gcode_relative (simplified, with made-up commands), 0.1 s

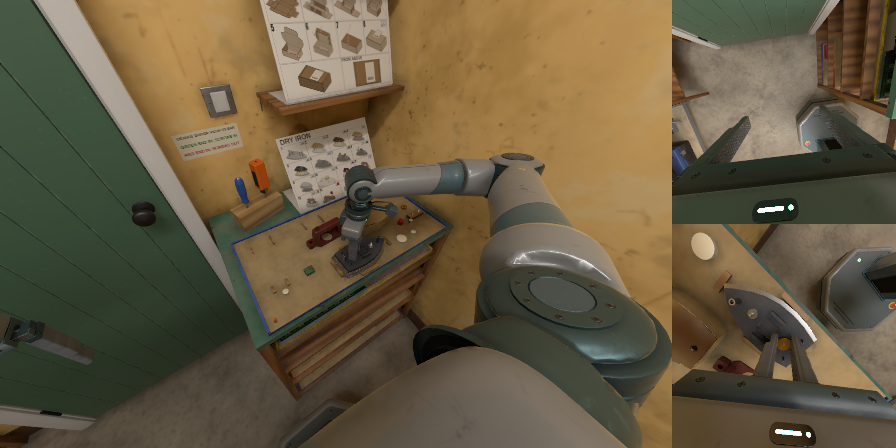R 455 -343 60, 0 0 -100, -57 82 0, 23. L 496 344 142, 0 0 -100, 0 -100 0, 128. Base. Head -34 44. Camera 122 -46 622, 59 -40 -70, -56 -83 0

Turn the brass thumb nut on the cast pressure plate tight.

T1 G91 G1 X0.0 Y0.0 Z0.0 A0.0 B0.0 C0.0 S20.7
